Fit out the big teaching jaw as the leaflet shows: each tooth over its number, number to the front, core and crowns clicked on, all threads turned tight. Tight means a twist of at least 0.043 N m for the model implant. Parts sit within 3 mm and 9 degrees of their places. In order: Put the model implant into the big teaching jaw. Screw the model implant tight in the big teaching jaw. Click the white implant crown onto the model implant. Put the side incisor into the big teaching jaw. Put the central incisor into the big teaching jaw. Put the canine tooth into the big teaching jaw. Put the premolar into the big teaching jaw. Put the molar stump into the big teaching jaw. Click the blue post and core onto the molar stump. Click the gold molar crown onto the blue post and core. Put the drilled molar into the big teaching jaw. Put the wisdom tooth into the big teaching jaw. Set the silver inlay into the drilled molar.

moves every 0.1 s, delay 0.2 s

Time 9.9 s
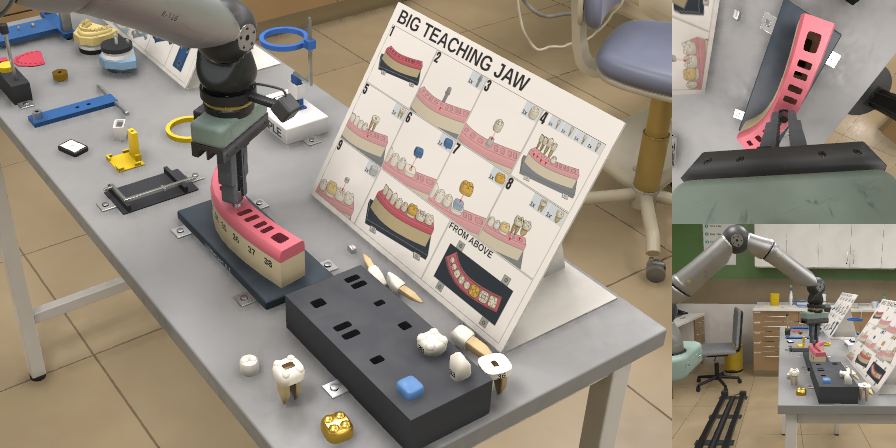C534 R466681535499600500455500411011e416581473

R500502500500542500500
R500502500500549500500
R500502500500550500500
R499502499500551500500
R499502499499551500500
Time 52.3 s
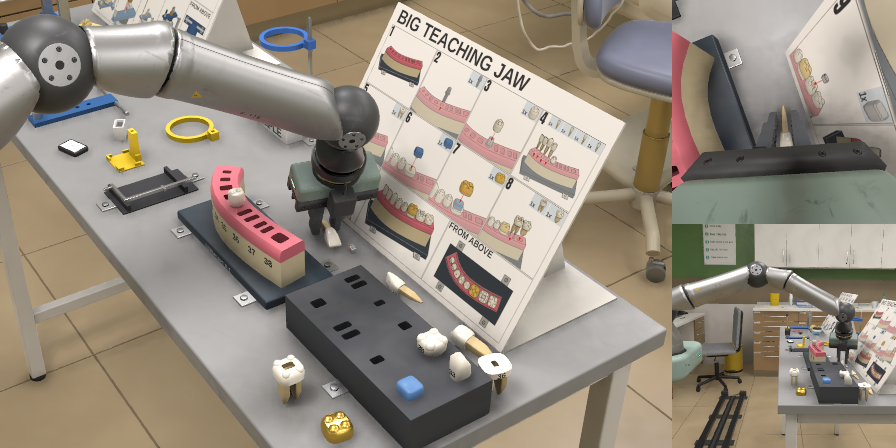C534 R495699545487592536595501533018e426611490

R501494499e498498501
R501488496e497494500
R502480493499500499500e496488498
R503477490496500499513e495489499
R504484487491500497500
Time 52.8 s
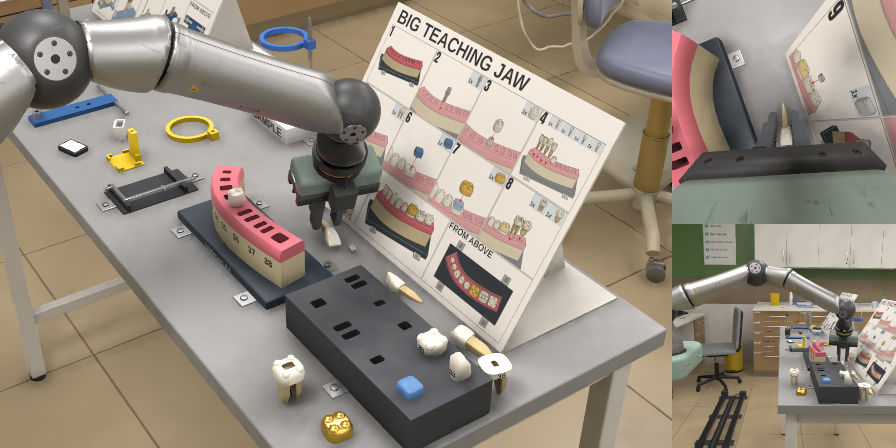C534 R495696544487592536595501533018e425610490

R505496485487500495500
R505500486487500496500
R503500489490500497500
R502500492493500497500
R501500496496500498500
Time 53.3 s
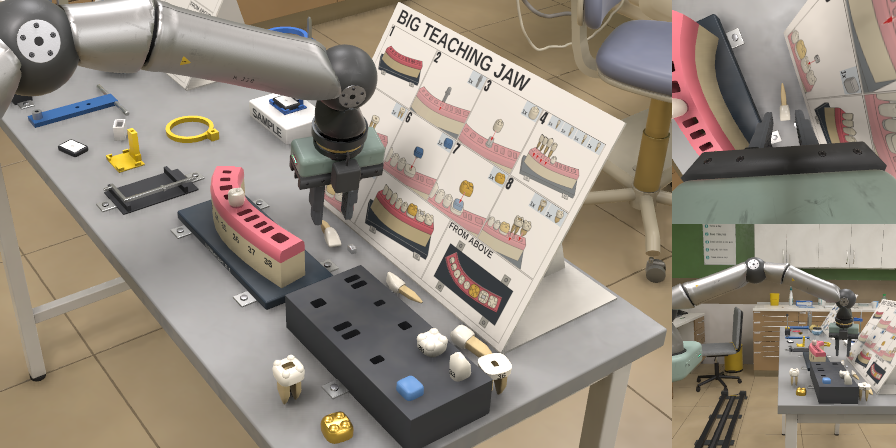C534 R498690537493598519595500532031e422607492

hold
hold
hold
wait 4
R500500500498500501500
R500501501495500501500
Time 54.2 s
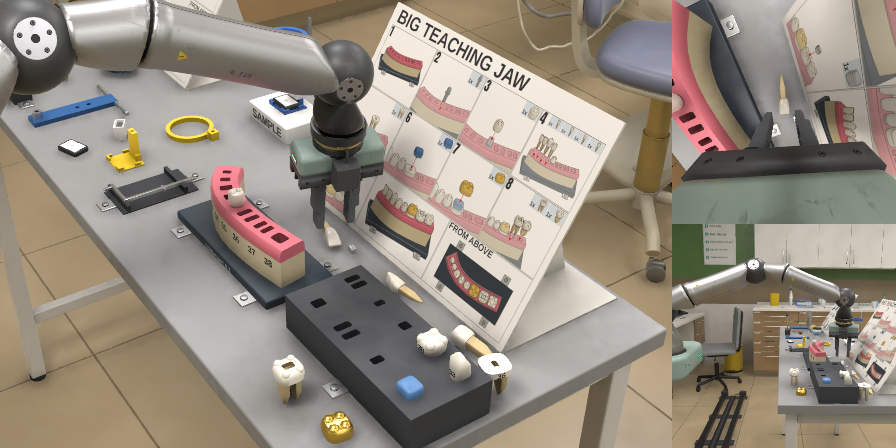C534 R498690536496599514595500532031e421608493

R500506502494500501500
R499513503494500502500
R500518501496500501500
R500520500
R499515500
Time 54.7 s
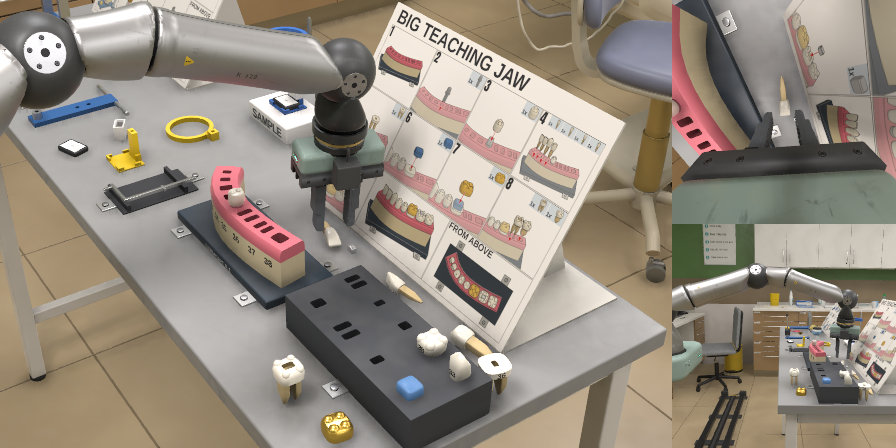C534 R498693536493600506595504532031e422614495

R499510501
R500504501
hold
hold
R500500500500501500476
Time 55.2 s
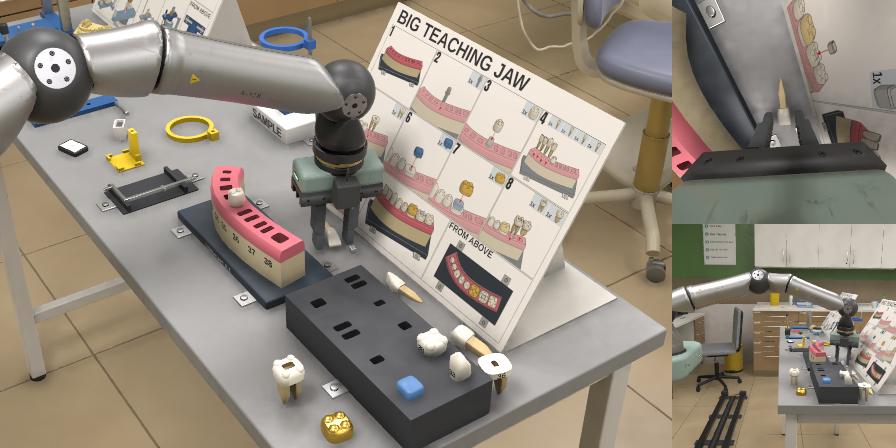C534 R498700537494600504595505532031e423618496

hold
hold
hold
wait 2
R500494500
R499486499
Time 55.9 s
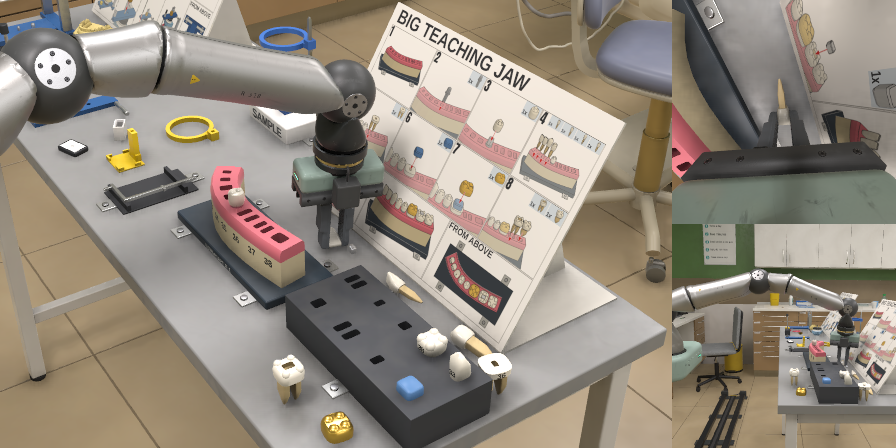C534 R498700537494600505595505531017e423618496

R498477496
R497471491499502501500
R493469478497506501500
R489470465496509501500
R486470458496511501500
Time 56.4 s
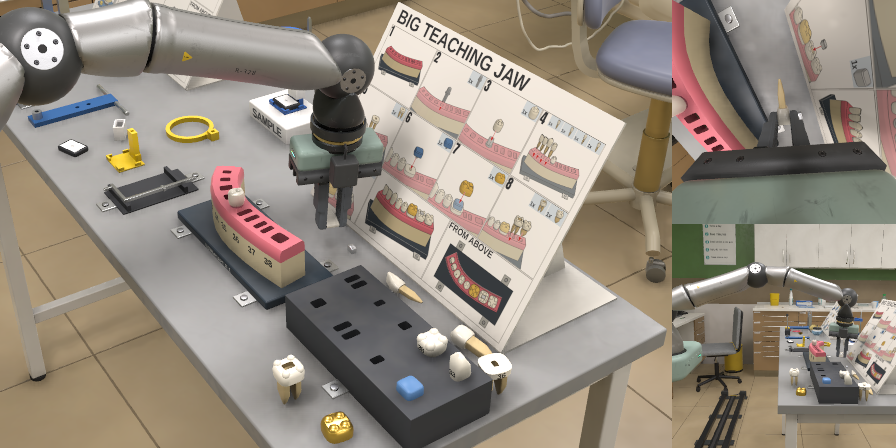C534 R497689533493600504596506529017e421612495

R488472454495512501500
R490476451495514502500e485473492
R492480449494516502500
R493483447494516502500
R495486447494517502500
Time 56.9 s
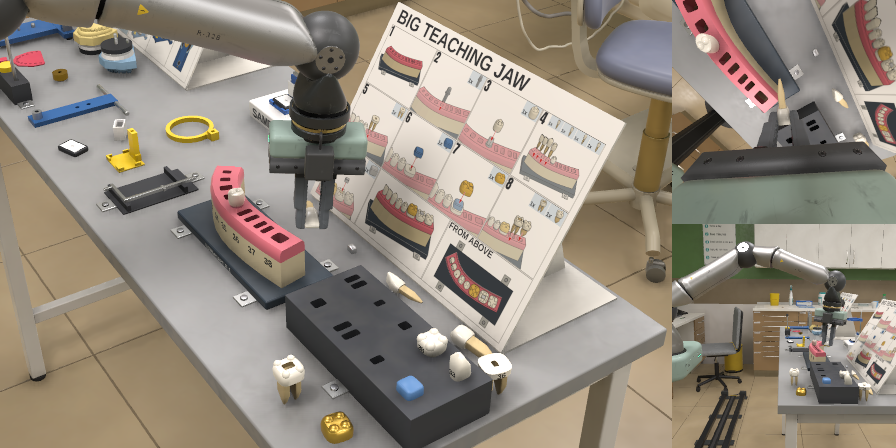C534 R491674509492600498600508505017e412592491

R497489447493518502500
R498493448493518502500
R499495449493518501500
R501498451493518501500
R502502454493517502500
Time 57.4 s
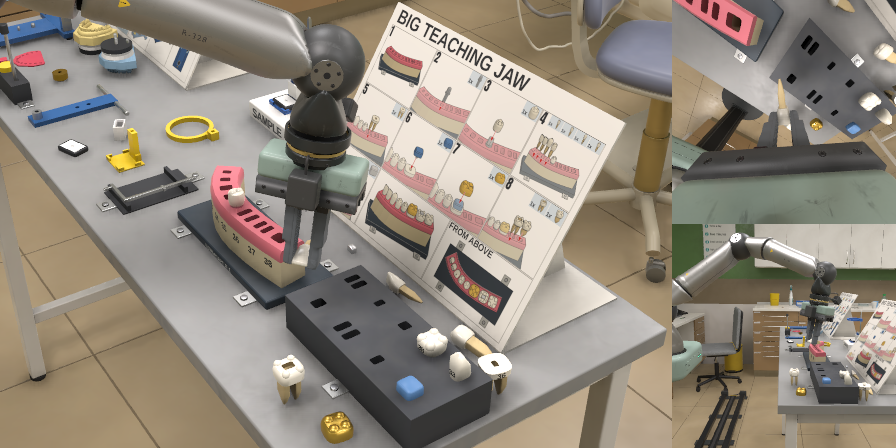C534 R490668480487599490595510471017e410585485

R503505455494517502500
R505508456494518501500
R507512459493518501500
R510518462493518502500
R513523465494517502500e528530493
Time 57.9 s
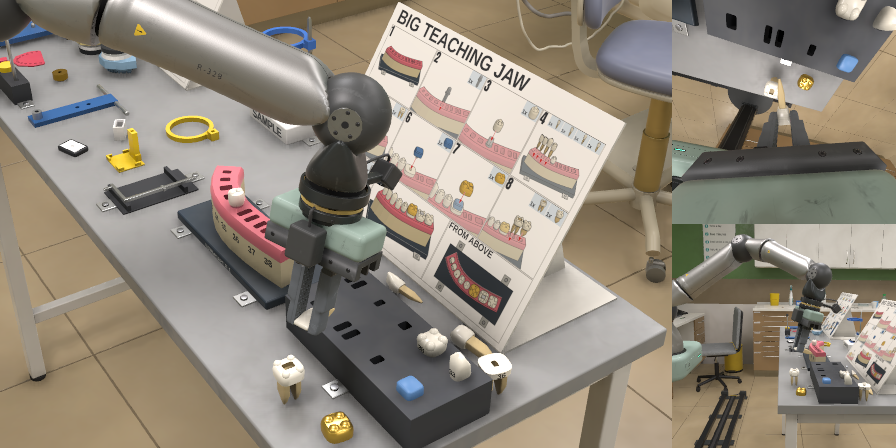C534 R492671455480596484579507440017e417588481

R517530471495516501500
R518533478495514500500
R518527488496509500500
R515516497499505499500
R511505502502502496500
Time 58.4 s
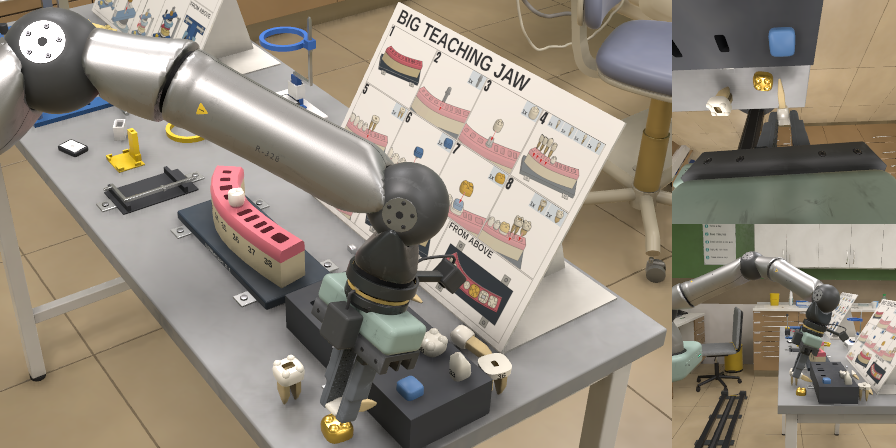C534 R500685439472594481558501418017e432604476

R507498503505501492500
R505494503507500489500
R506493504508500486500
R506492505509500486500
R506492505509500486500
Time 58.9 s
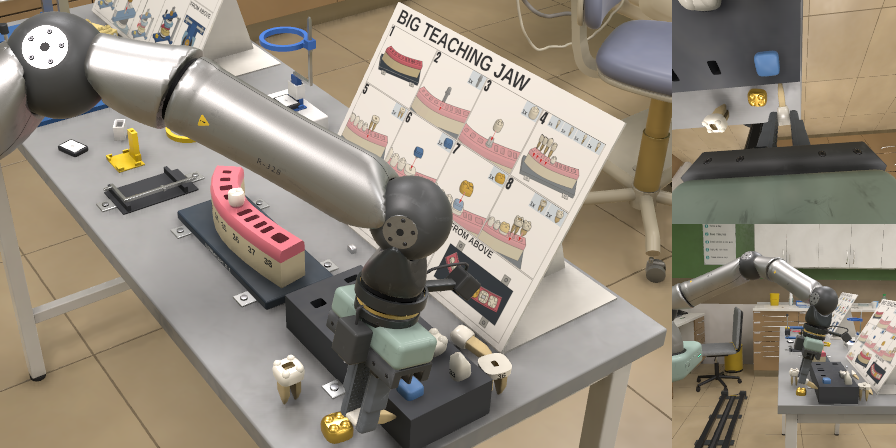C534 R505686440483598489555500417017e434604474

R506493505509499486500
R505493505508499486500
R505493504508500486500
R505493504509500486500
R506494504509500486500
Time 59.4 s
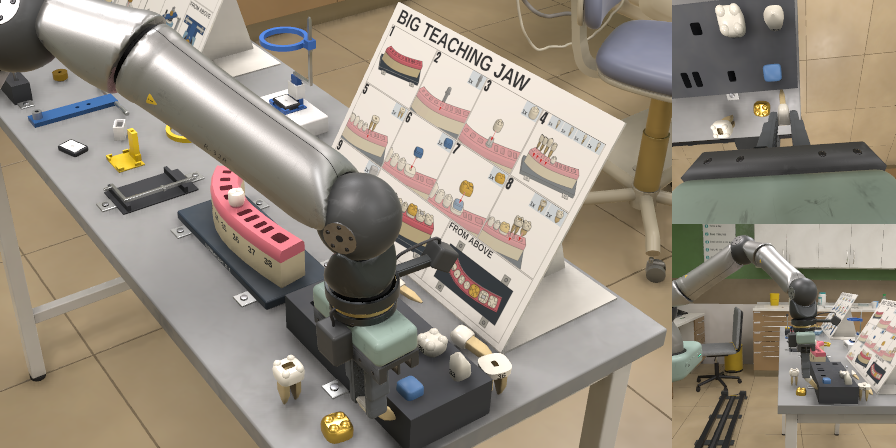C534 R508683442508600504555499417017e427591471

R506494504509500486500
R506494504509500487500
R505495504509500487500
R505495504509500486500e494486482
R505495503509500486500
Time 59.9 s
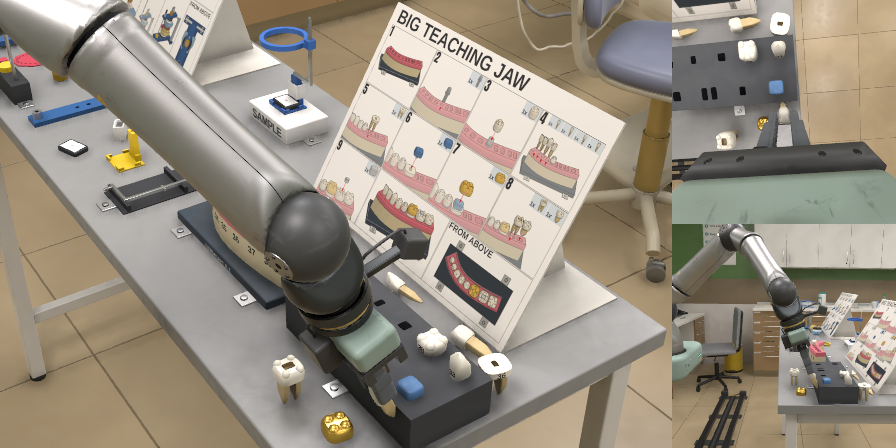C534 R510680443530594519555500417017e421580463

R505496503508500487500
R505497503508500489500
R504497502507500490500
R504497502506500491500
R503498502504500493500
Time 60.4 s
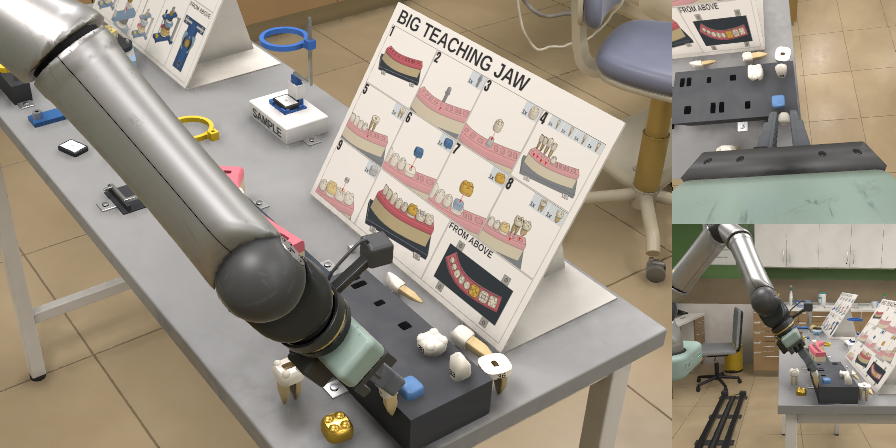C534 R513677445551579534555500416017e419574454

R502499502502499496500
hold
R501499501501500499500
R500494500
R498488500500499500500
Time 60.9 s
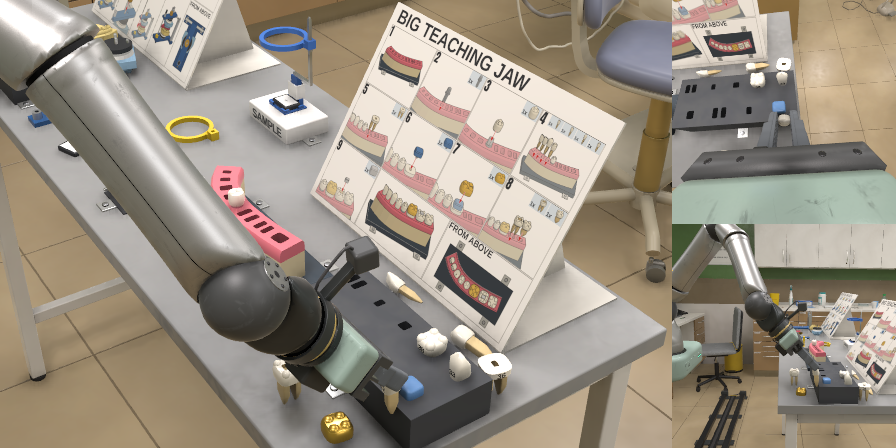C534 R514676446557573538555500417017e419573451

R496486502498495500500
R495486505495491499500
R494490509493487499500
R494494512492484498500
R495497513491483498500
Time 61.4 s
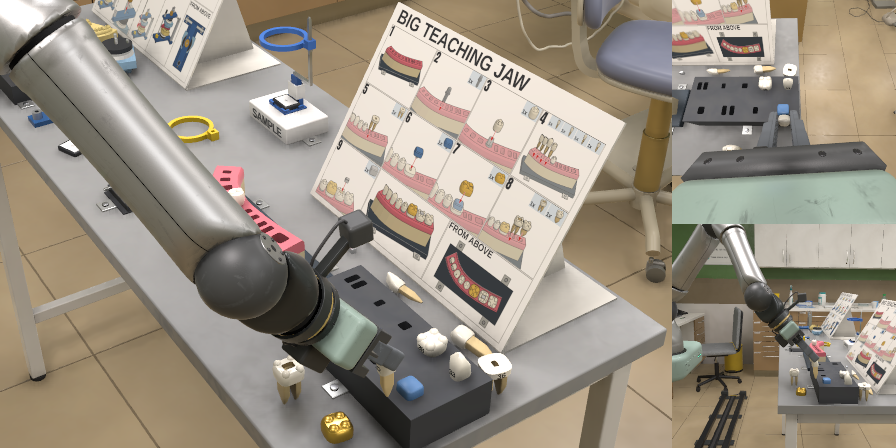C534 R512670447555573540563495423017e415570450

R495496512491483498500
R494496512492483498500
R494496512492483498500
R495497513492483498500
R494497513492483498500
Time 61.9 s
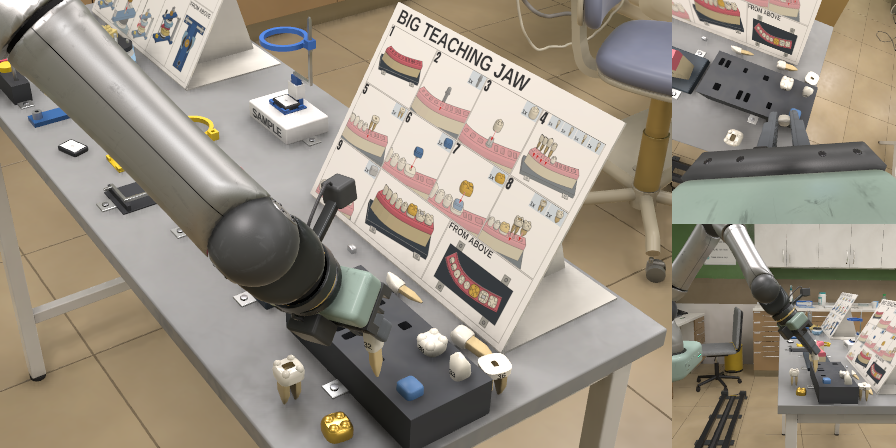C534 R509668454545578544584481448017e413569451

R494497512492483497500
R494496512492482497500e497501507
R495497513492482497500
R495498512492483497500
R494497512493483497500
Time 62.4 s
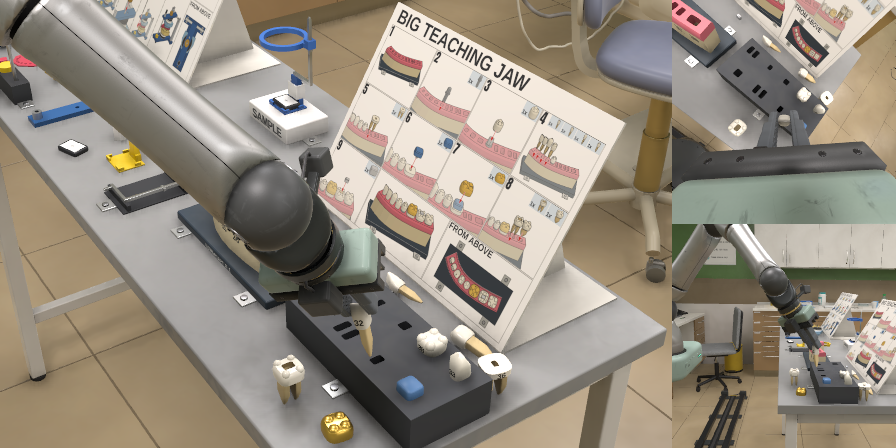C534 R505666461534583544594471482017e412568454

R494497512493483497500
R495498512493483497500
R495498512493482497500
R494498512493482497500
R495498512494484497500
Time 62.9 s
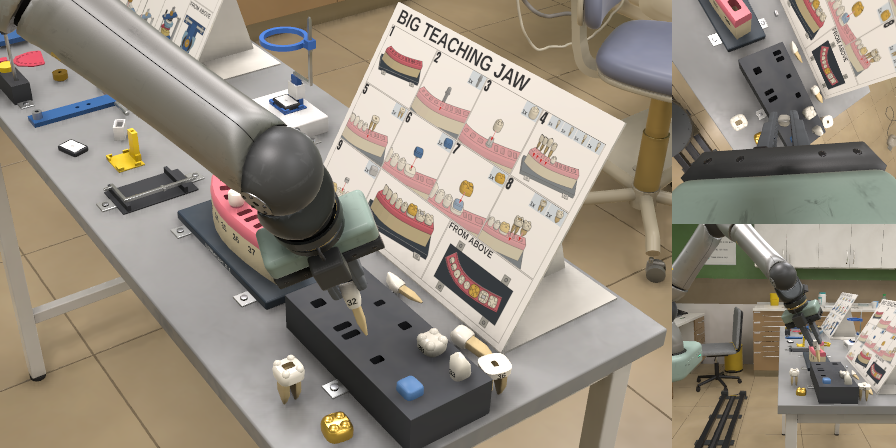C534 R502665467525587542592465518017e410568456

R497499507497490498500
R499500502499497500500
hold
hold
R498499505497492498500
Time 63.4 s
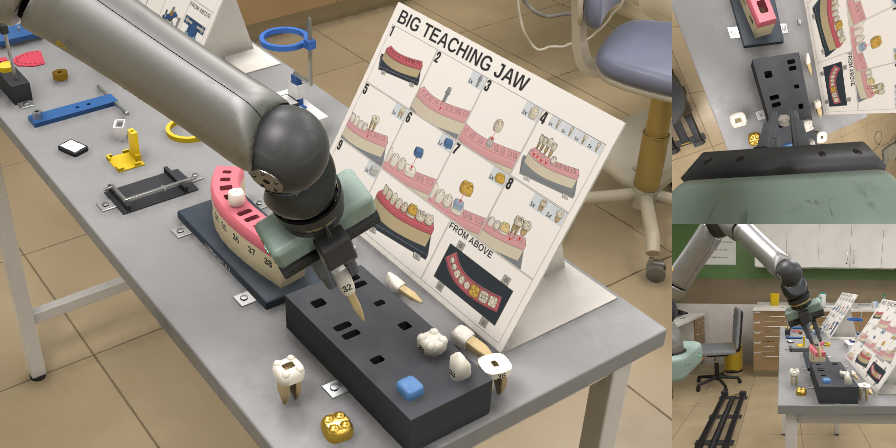C534 R500664471520589540585464538017e410568457

R495499510495485497500
R494498513494482497500
R495498513494482497500
R495498512494482497500
R494498512494482496500
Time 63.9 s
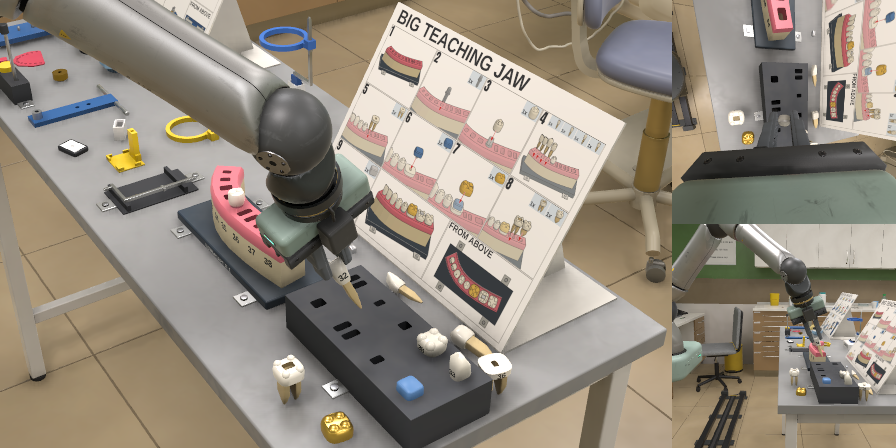C534 R498663475516591538573464558017e409568458

R494498512494482496500
R494499512494482497500
R495499512494483497500
R495499512495483497500
R494498512495482497500
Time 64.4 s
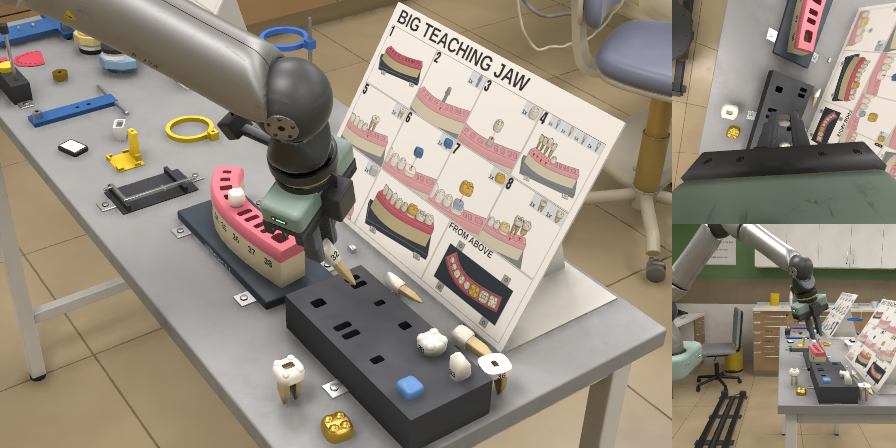C534 R495663482510594531546468583017e408568461

R495499512494482497500e496501508
R495499513494482496500e496501509
R494499513495482497500e496500507
R494498511495482497500
R495499512495482497500
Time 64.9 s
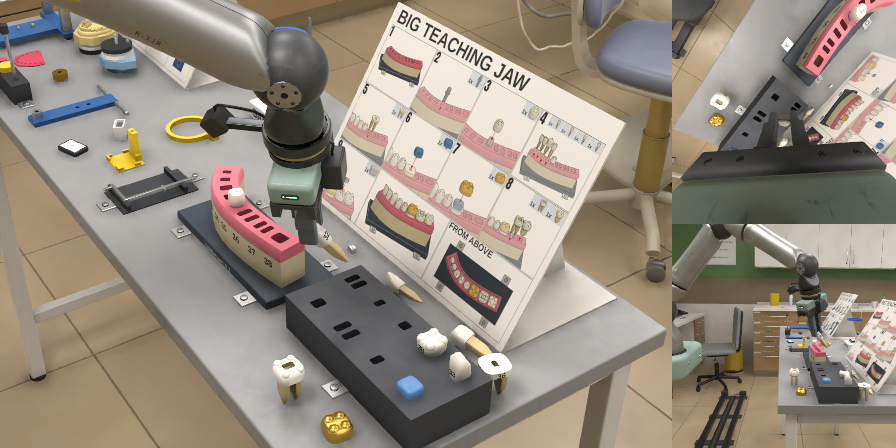C534 R492662489507597524513475596017e406569464

R495499513495482497500
R495499512495482497500
R494498512495482497500
R494499512495482497500
R494499512495482497500
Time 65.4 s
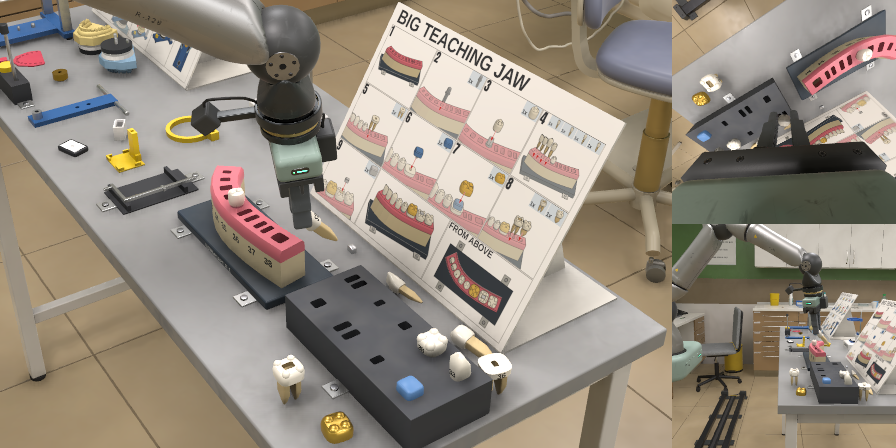C534 R489661495506598517478484596017e404569467

R495499512495482497500
R494499512495481497500
R494499512495481497500
R495499512495482497500
R495499513495482497500
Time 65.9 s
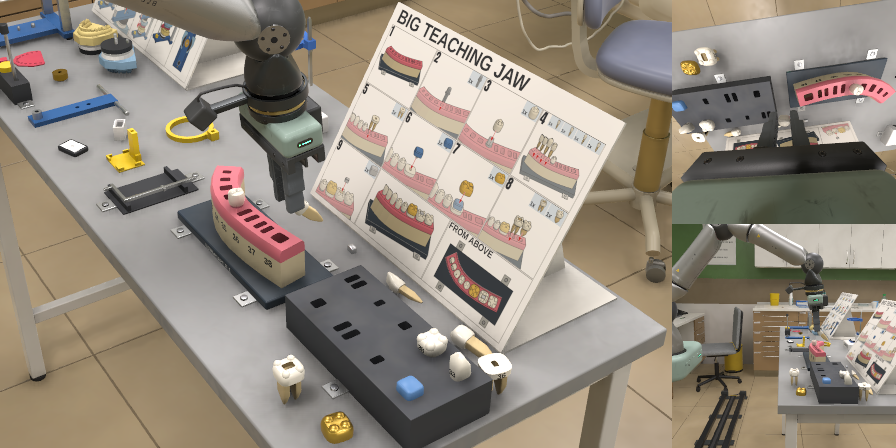C534 R485661502507599510445496583017e402569469

R494500512495482497500
R494499512495482497500
R494499512495482497500
R495499513494482497500
R495499512494482497500
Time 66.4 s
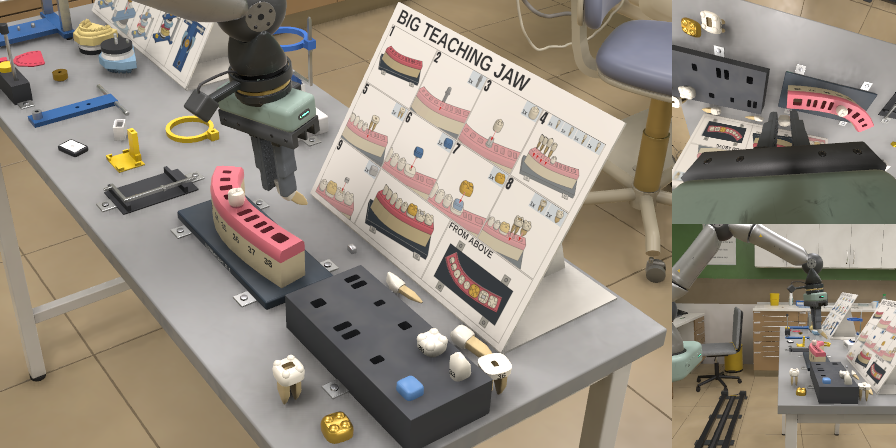C534 R482660508510599503420506559017e400568471

R495500512495482497500
R494500512495482497500
R494499512494482497500
R494499513494482497500
R494500513495482497500
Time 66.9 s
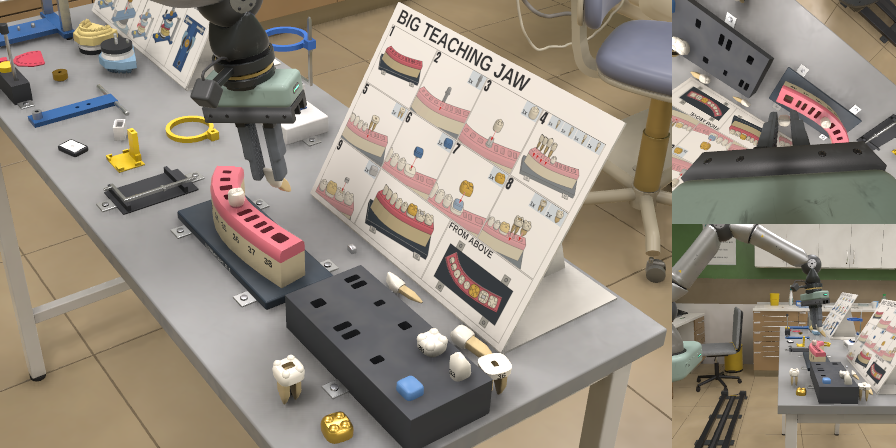C534 R479660515516599497405516527017e398568473

R495500512495482497500e494501507
R495500512494483497500
R494500513494483497500
R494499512494482497500
R495499511494482497500
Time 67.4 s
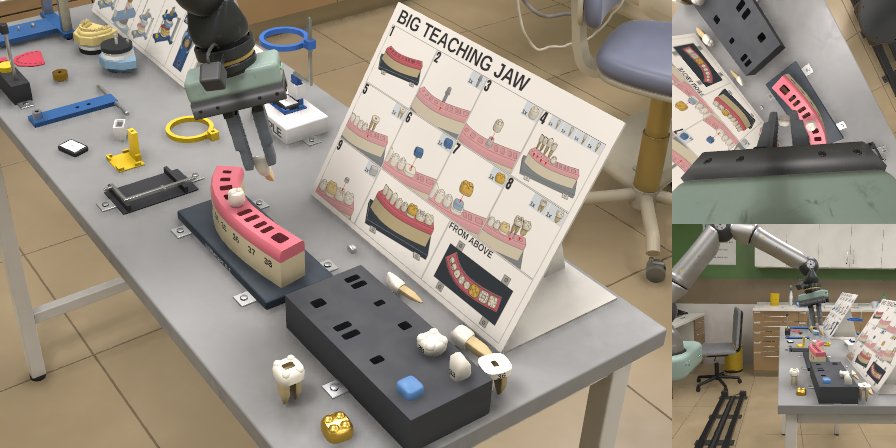C534 R476660522524597493403523492017e394569476

R495500513494482497500
R494501513493482497500
R494500512493482497500
R494500512494483497500
R494500513494483496500
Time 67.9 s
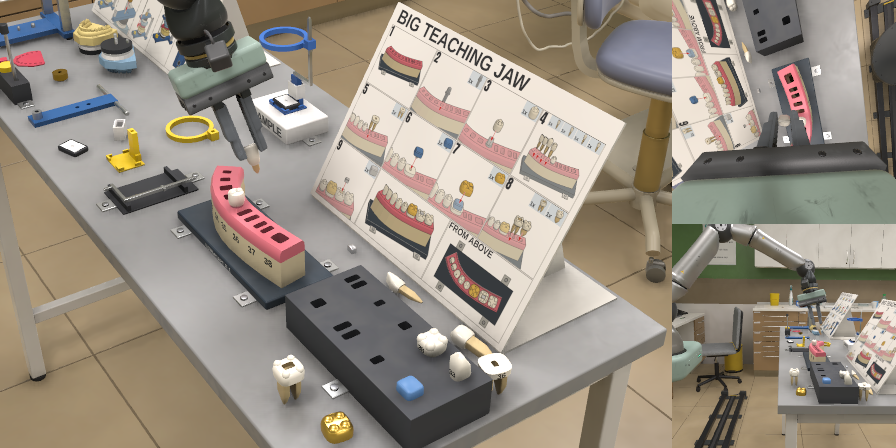C534 R473660529532594491413525457017e392569479

R494501513493483496500
R495501512493483496500
R495501512493482496500
R494500513493482496500
R494501513493483496500
